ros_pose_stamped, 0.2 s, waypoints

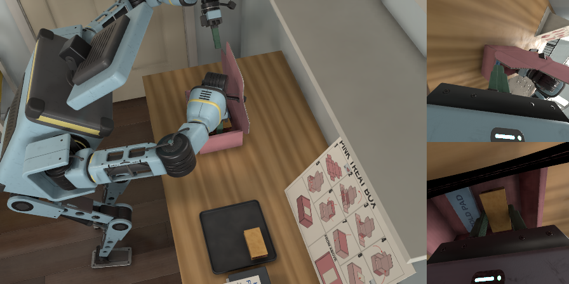R 559 -32 56, 0 -2 -100, 11 -99 2, 44. L 599 234 194, 8 -66 -74, 7 -74 67, 0. Base. Camera 447 -999 1271, 6 59 -80, 99 -13 -3
right_pose: {position: {x: 0.5591, y: -0.0319, z: 0.0555}, orientation: {x: 0.999, y: 0.053, z: 0.001, w: 0.010}}
right_gripper: {position: 0.0438}
left_pose: {position: {x: 0.5992, y: 0.2337, z: 0.1936}, orientation: {x: 0.933, y: 0.046, z: 0.023, w: 0.357}}
left_gripper: {position: 0.0000}
base: {forward: 0.0000, left: 0.0000, turn_left: 0.000}

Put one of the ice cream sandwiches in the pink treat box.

right_pose: {position: {x: 0.5582, y: -0.0315, z: 0.0281}, orientation: {x: 0.999, y: 0.052, z: 0.002, w: 0.009}}
right_gripper: {position: 0.0428}
left_pose: {position: {x: 0.5990, y: 0.2337, z: 0.1927}, orientation: {x: 0.933, y: 0.046, z: 0.023, w: 0.357}}
base: {forward: 0.0001, left: 0.0000, turn_left: 0.000}
